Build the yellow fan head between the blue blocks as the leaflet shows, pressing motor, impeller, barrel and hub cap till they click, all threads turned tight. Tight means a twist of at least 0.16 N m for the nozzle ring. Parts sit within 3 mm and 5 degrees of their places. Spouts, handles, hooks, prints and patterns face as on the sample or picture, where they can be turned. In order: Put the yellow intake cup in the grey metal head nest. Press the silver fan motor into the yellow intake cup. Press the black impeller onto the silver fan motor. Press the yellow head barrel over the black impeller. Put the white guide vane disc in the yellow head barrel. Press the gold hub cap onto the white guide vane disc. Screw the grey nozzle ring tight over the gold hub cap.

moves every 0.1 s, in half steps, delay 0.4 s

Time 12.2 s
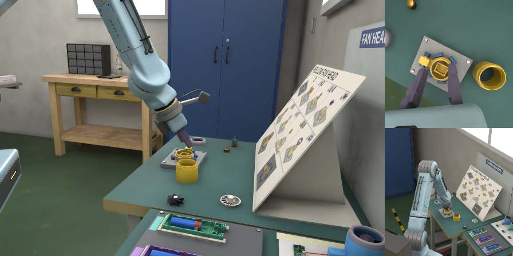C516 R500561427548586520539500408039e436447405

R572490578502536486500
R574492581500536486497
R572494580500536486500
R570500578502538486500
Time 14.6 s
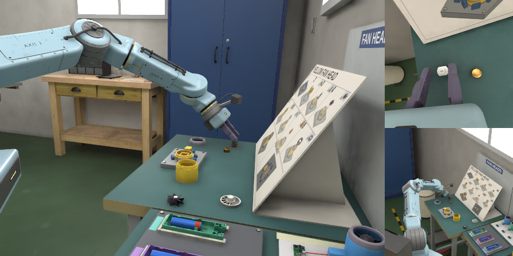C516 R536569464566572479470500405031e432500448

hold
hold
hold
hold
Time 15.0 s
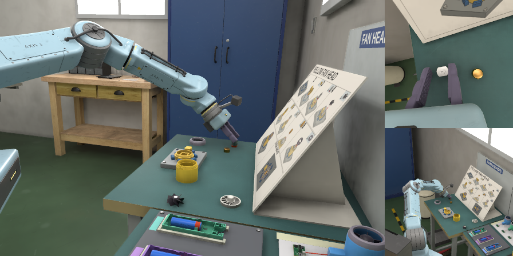C516 R536570464566572479470500405028e432500448

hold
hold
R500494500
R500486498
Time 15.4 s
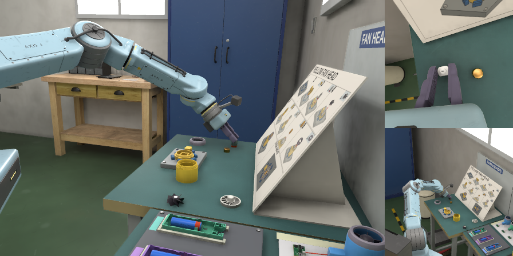C516 R536570464566572479470500405020e432500448

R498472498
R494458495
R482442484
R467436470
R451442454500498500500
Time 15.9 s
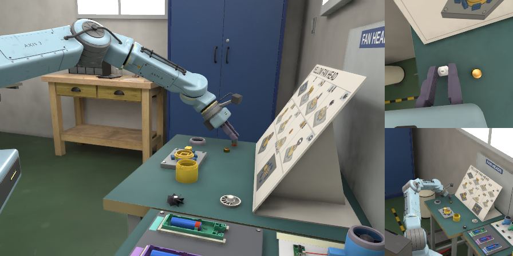C516 R536568463566572479470500405019e432499448

R438452443
R430466438498498500500
R427480436e436442497
R427496432500500500500
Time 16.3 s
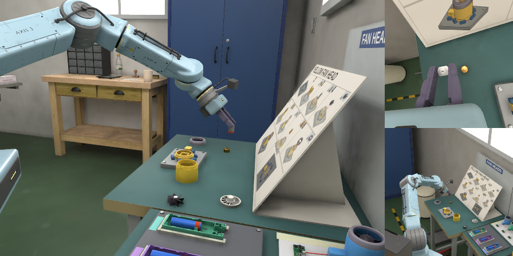C516 R531556459566572480471500404019e427488447

R427506432
R429518434500498500500
R430528438
R445536450
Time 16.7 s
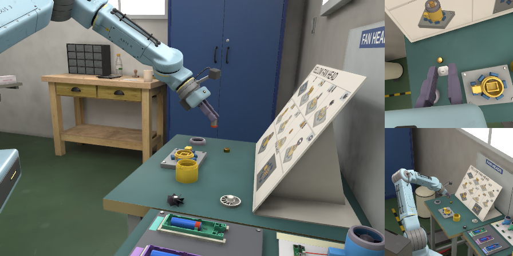C516 R515549445567572481473500404019e414471445

R465538468500500500500
R482530484
R493518493
R498508500
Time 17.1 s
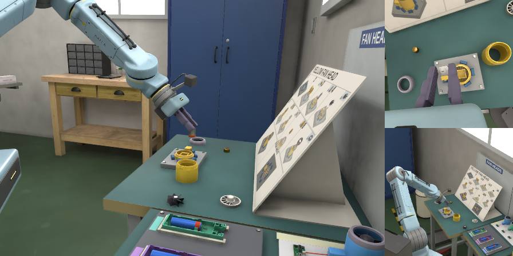C516 R500554431567572482474500404019e404464444

hold
R500500500
hold
hold
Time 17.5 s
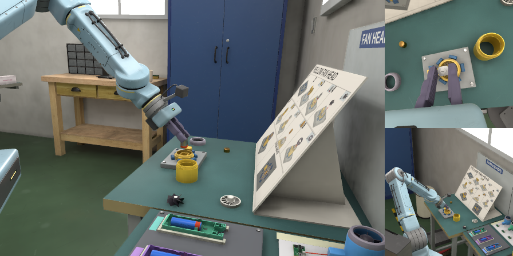C516 R496559428567572482474500403019e403466446

R500504500
R502510498498498500500
R502518496498498502500
R500522496498500502500
R500520498
R500516500
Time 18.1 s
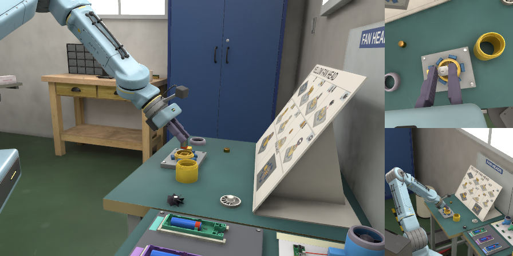C516 R496559428567572482474500403019e404466446

R500512500
R500512500
R500512500
R500510500500500502500
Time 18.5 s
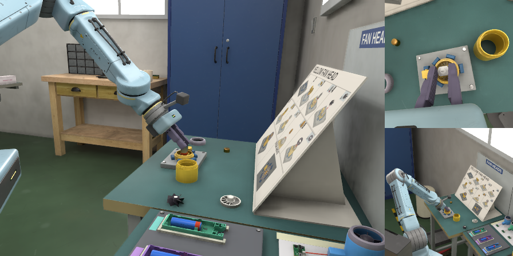C516 R497563427567572481474499403019e405469447

R500512500
R500516500
R500520500
R500520500498500504500
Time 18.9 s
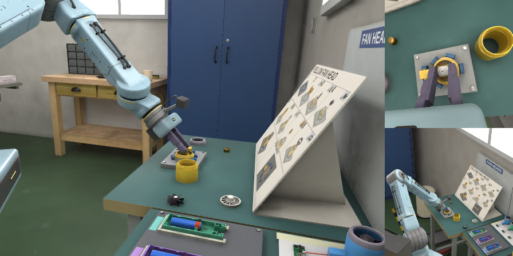C516 R497566427567572481474499403019e406471448

R500522500
hold
hold
R500514500
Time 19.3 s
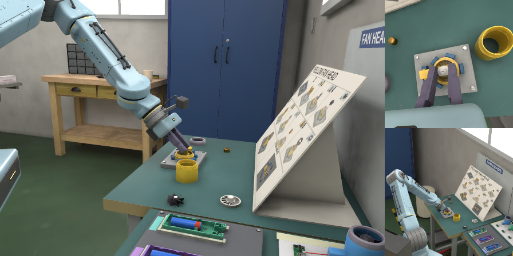C516 R497566427567572482474499403020e406471448

R500508500500500502500
R500502500
R500498500
R500496500
R500494500
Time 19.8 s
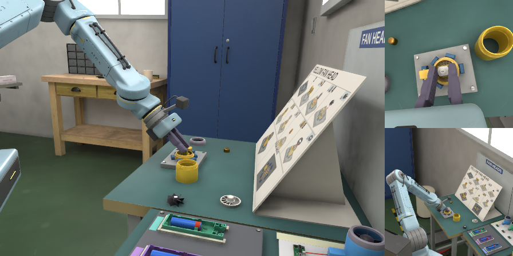C516 R497566427567572481474499403019e406471449

hold
hold
hold
R500504500
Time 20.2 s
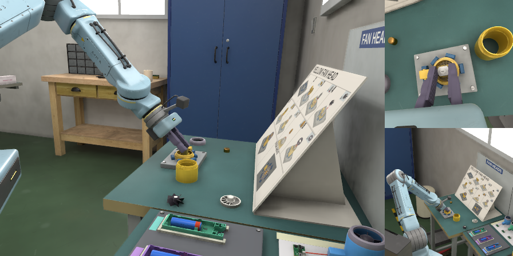C516 R497565427567572481474499403019e406471448

R498506500500500500510
R500504500500500500507
hold
hold
hold
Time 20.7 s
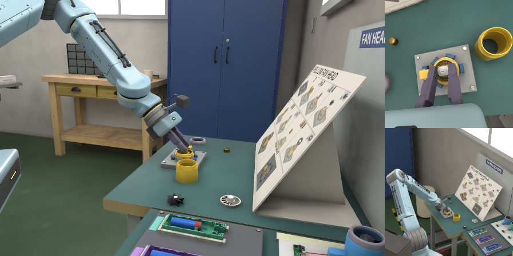C516 R497565427567572481474499403019e406470448

hold
R498496498
R498488496
R498476496
R500466498
R500458498
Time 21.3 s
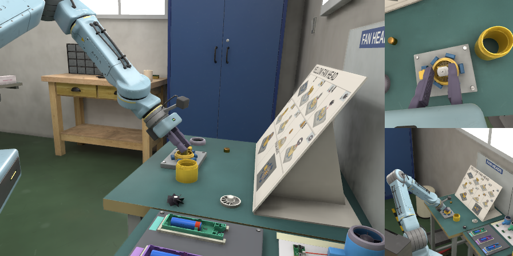C516 R497565427567572481474499403027e406471448

R499456492
R497456472500498502500
R498456447500498504515
R499464421502500504500
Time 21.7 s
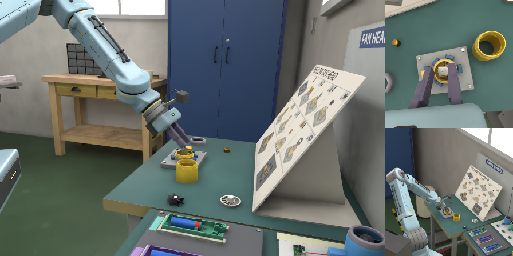C516 R496561427567572482474499403027e405467446

R496476405502498504517
R494490393502498504500
R494502393502498504500e552460427
R495514395502498504500e562470428
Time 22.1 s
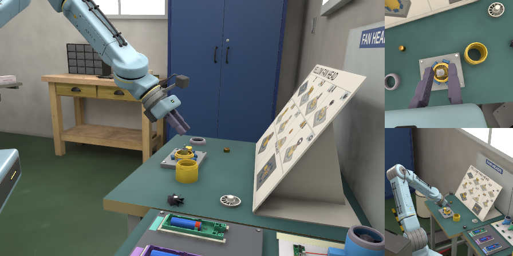C516 R496551421566573482475498403027e404457439

R495526397502498504500
R494544407501498506500
R495556419501498506500
R497564437
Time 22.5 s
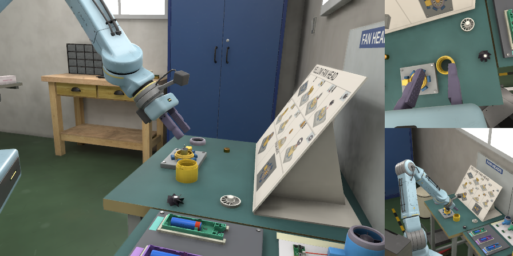C516 R495548400564575484477499403044e413447425

R498560462502500502500
R500542482
R501522494
hold
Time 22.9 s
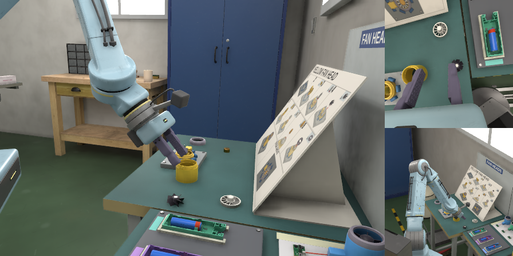C516 R494557379561578486479499402044e429447413

hold
hold
R498506500
R498514498
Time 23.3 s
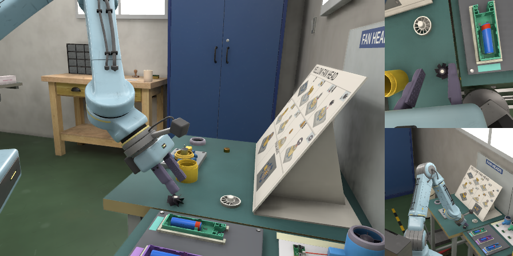C516 R494566374561578487479500402044e439455413

R498524498500498502500
R500528500
R500524502
R500516502
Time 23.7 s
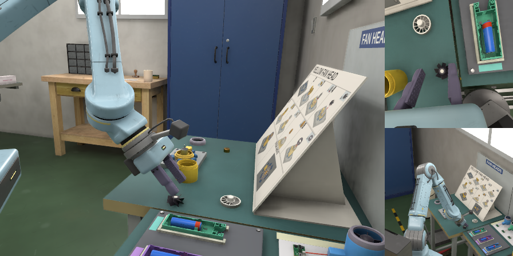C516 R494567374561578487479500402044e439456414

hold
hold
hold
R500500500500500500478
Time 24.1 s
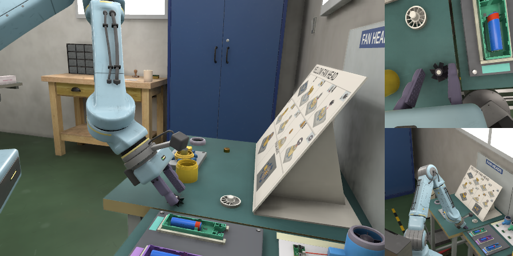C516 R493572374560579487479500402044e443460415

hold
hold
hold
hold
hold
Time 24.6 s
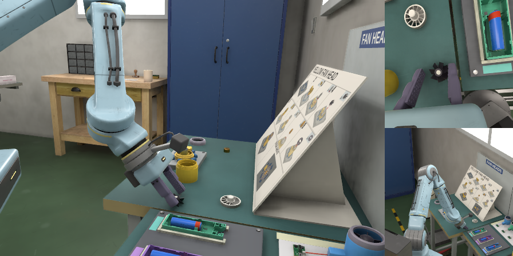C516 R493573374560579487479500402042e443461416

hold
hold
R500494500
R500486502
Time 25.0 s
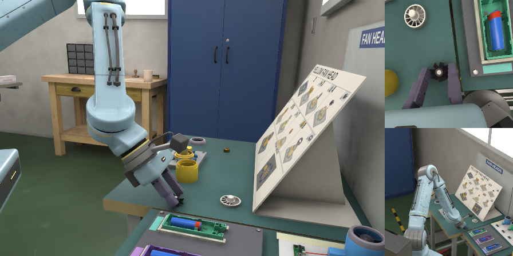C516 R493573374560579487480500402034e443461416

R501470510
R501452524
R503442549500498500500
R504442571500496500500
R507454587500496500500
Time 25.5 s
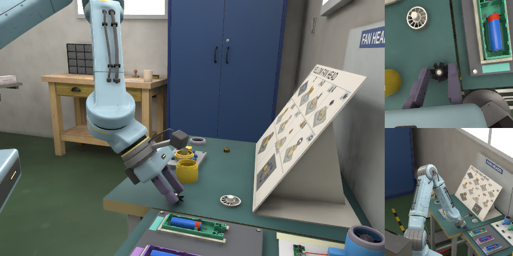C516 R493571374560579487479500402034e442460415

R505466597
R507478603500498500500
R507488603500496500500
R507498605500496500500
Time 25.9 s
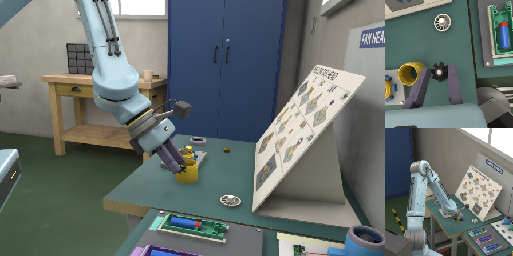C516 R494559386560579488481500402034e430450416

R505504599500496500500
R507508587500496500500
R505510569500496500500
R503508543
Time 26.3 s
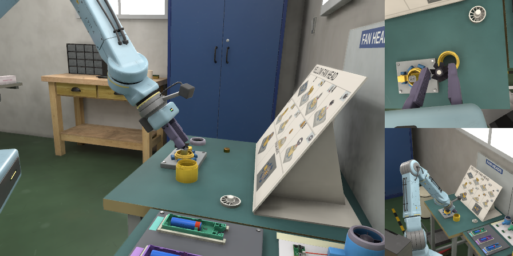C516 R496555408560579490484500401034e418449424

R502506520
R501502506
hold
hold
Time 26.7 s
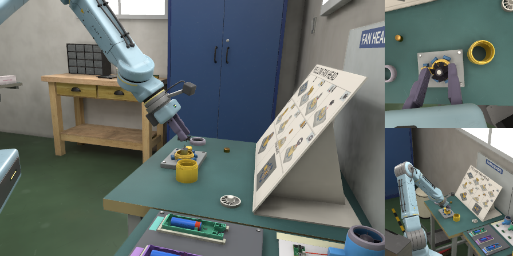C516 R496557425561579491486499401034e413454433

hold
R500504498
R500508498
R500516498
R500520498
R500518500
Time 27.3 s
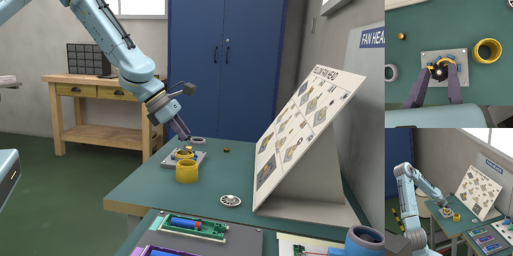C516 R497557427561579491486500401034e412455434

R500514500
R500512500
R500510500
R500508500
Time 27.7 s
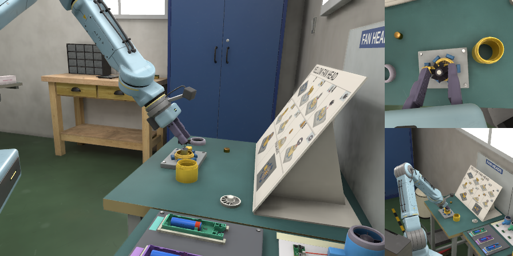C516 R497560426561579491486499401034e413457435

R500512500498500500500
R500514500
R500516500
R500520500498498504500
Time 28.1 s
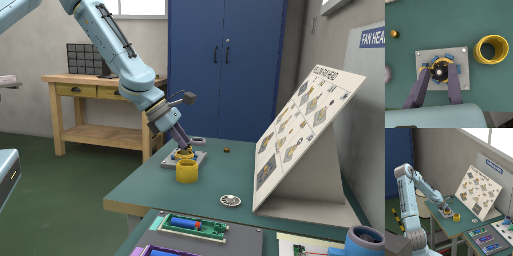C516 R497562426561579491486500401034e414459436

R500522500
R500522500496500504500
hold
hold
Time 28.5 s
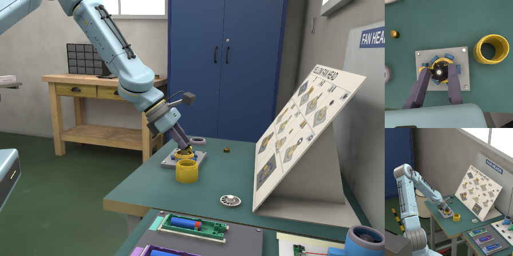C516 R497563426562578491486500401034e414460437

R500516500498500504500
R500508500498500502500
R500502500
R500498500
